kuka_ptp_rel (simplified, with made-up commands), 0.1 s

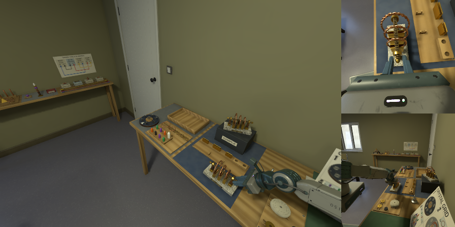R joints 50 67 78 122 119 -32 -24, 501 175 85, 10 60 -79, 99 -17 0, 24. Torso joints 514. Base. Camera -6 206 728, 66 53 -53, 62 -78 0

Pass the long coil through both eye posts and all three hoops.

; hold
